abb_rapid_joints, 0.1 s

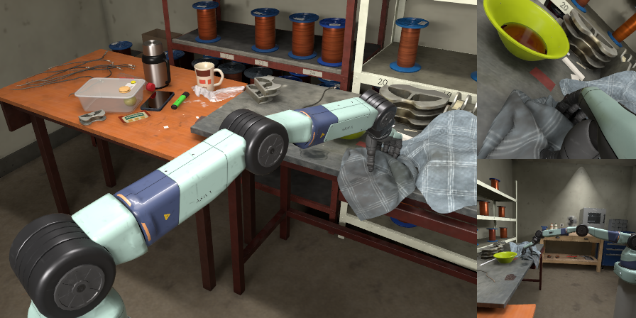R joints 16 81 -2 19 16 45 -24, 854 -197 766, 1 0 -100, 100 0 1, 49, tips 15 14 125, 21 78 126, 4 78 125, -12 77 122, -28 74 110. Camera -257 -509 1471, 70 48 -53, 55 -84 -4
MoveAbsJ [16.1,81.4,-1.8,18.6,16.0,44.8,-23.6], vmax, fine, tool0;
g_MoveTo 48.5;
Set_thumb [14.8,14.4,124.5];
Set_index [21.0,78.0,125.8];
Set_middle [4.0,77.8,125.4];
Set_ring [-12.5,76.6,121.9];
Set_little [-27.6,74.4,109.7];

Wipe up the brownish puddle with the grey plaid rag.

MoveAbsJ [16.1,81.9,-1.8,18.3,16.0,44.9,-23.6], vmax, fine, tool0;
g_MoveTo 29.7;
Set_thumb [14.8,24.4,124.5];
Set_index [21.0,65.0,125.8];
Set_middle [4.0,65.8,125.4];
Set_ring [-12.5,64.6,121.9];
Set_little [-27.6,63.4,109.7];
